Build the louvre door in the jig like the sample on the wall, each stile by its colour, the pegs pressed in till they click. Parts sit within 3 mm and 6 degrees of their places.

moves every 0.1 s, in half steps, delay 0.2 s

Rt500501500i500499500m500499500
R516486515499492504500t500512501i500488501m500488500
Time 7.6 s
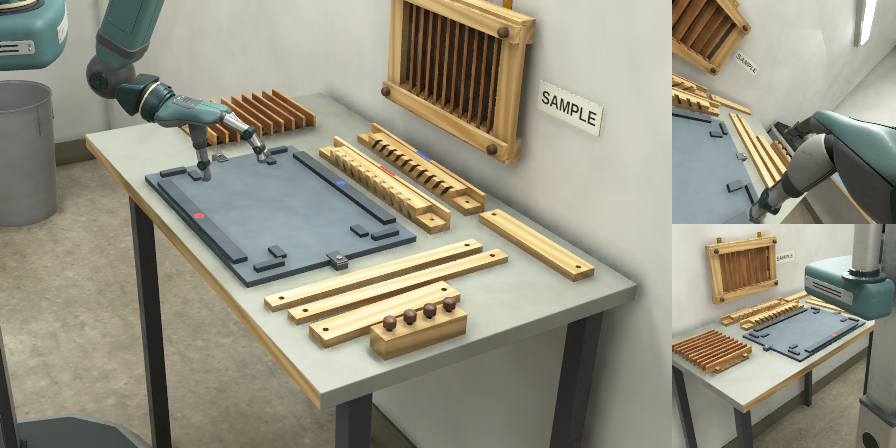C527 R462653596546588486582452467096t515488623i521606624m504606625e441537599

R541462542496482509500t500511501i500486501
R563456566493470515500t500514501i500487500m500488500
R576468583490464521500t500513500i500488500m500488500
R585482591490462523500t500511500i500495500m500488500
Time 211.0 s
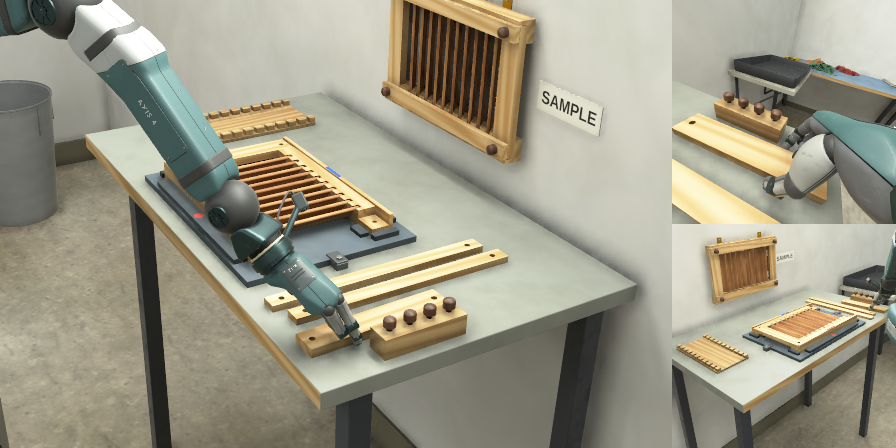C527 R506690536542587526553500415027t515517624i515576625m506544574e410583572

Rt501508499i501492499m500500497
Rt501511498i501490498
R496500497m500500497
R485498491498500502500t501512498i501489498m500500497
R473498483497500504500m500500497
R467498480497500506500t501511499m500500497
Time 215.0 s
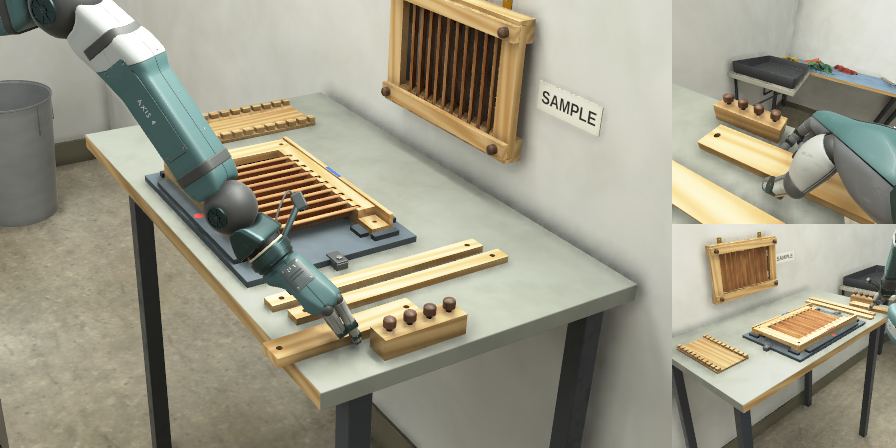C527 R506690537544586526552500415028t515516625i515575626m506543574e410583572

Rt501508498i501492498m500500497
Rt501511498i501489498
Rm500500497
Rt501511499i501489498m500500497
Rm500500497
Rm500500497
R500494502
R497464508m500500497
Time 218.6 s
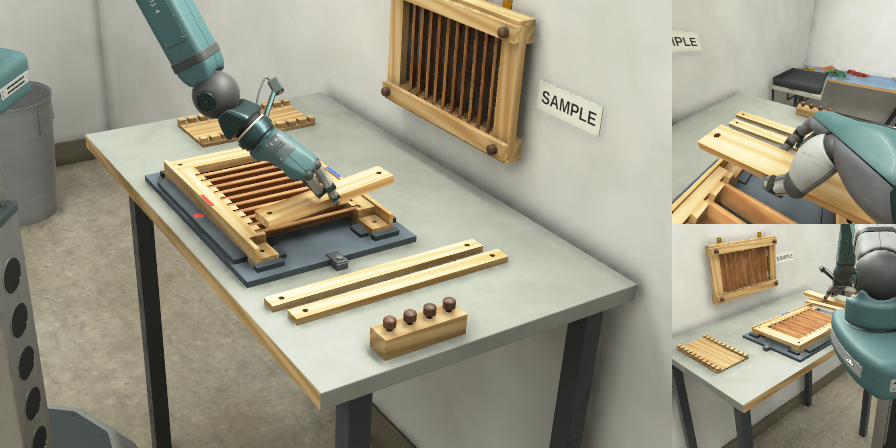C527 R498668602549581532554500416026t515518624i515573625m506545562e406555624

R500500500
hold
hold
Rt500511498
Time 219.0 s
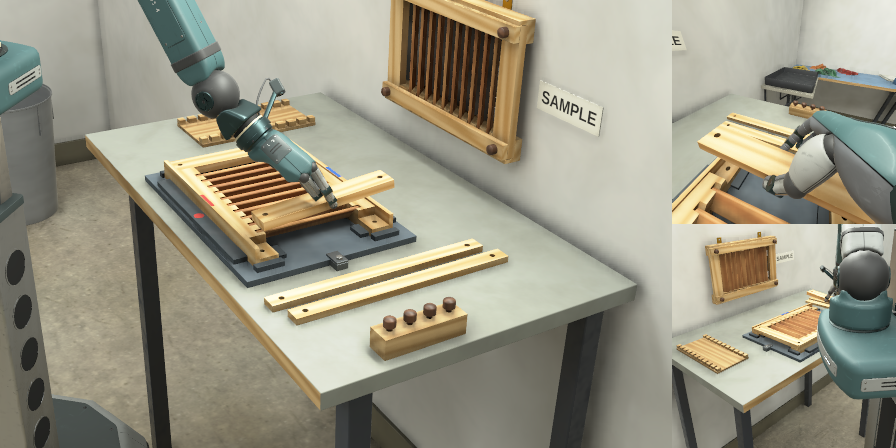C527 R498668600551581529550500413026t515518624i515573625m506545562e407556627

hold
hold
R500512500500498502500 B500500500
R500522502497498504500
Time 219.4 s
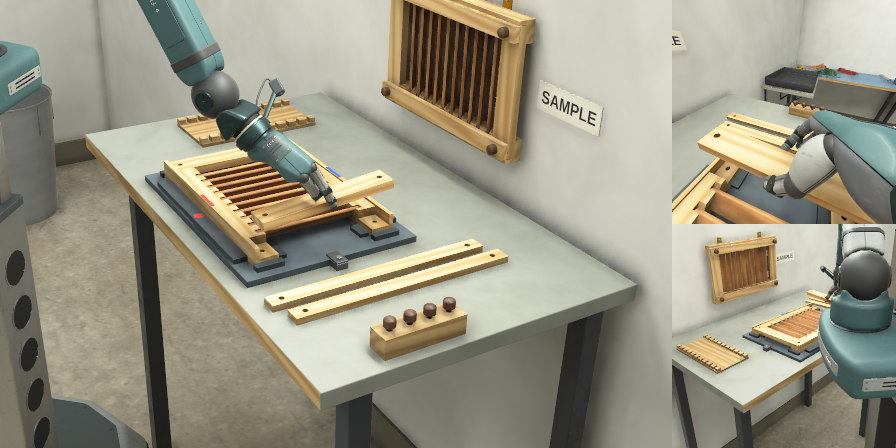C527 R498668600551581529550500413026t514518624i515573625m506545562e407555627

R498526500497498504500
R498518500498498502500
R498510500
hold
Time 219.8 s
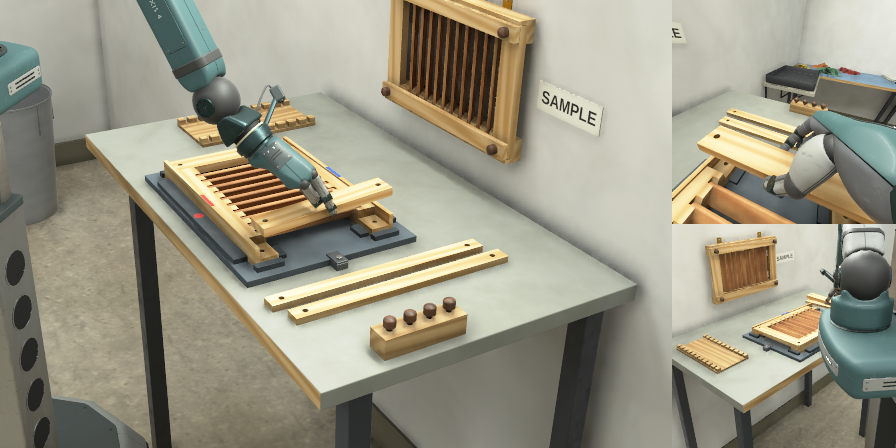C527 R498672600549582529551500414026t514518624i515573625m506545562e408558626

hold
hold
hold
hold
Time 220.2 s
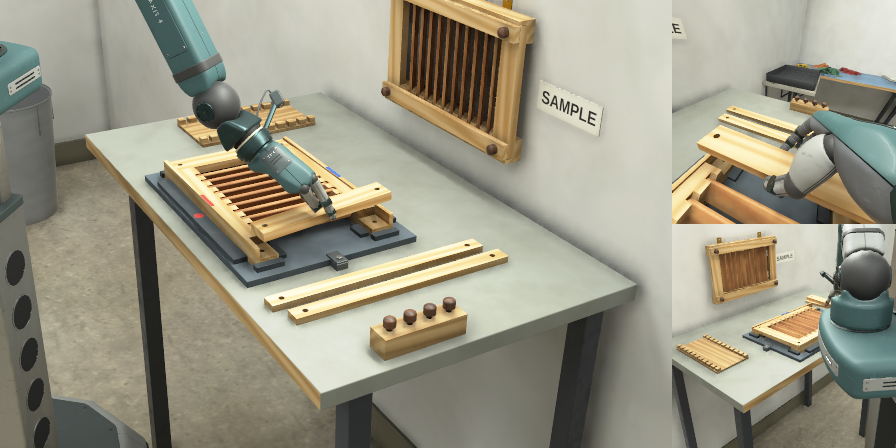C527 R497673600549582529552500414026t514518624i515573625m506545562e409559626

hold
R500500500502502498500
R502502498504504499500
R502514498
R502524498
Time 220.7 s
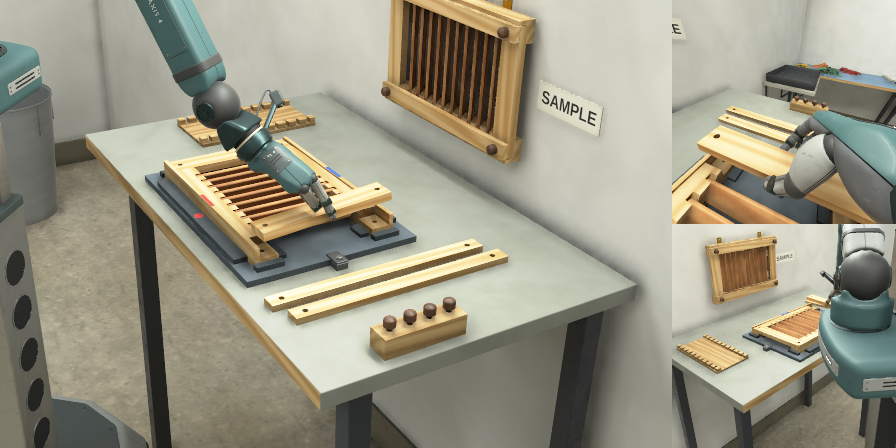C527 R497673600549582529551500414026t514518624i515573625m506545562e409559626

R500532500
R498530500
R494520499
R491510496
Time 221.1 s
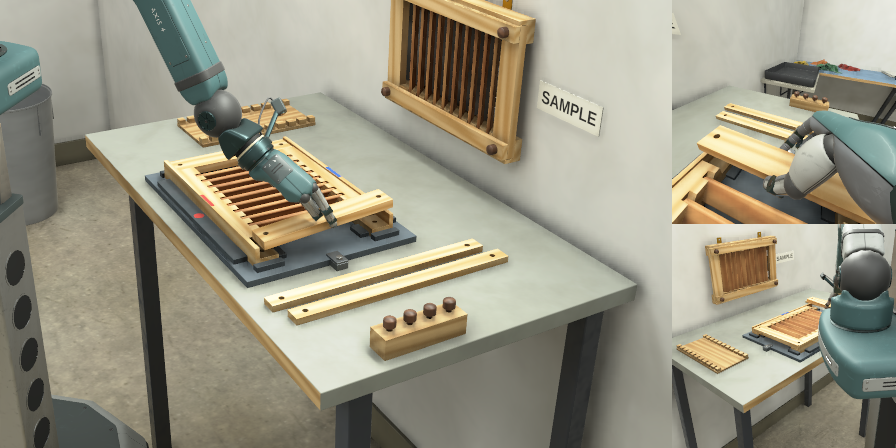C527 R498677599549582530550501414026t514518624i515573625m506545562e410562625

R491502494498500502500
R491502494
R494504497
R496508499
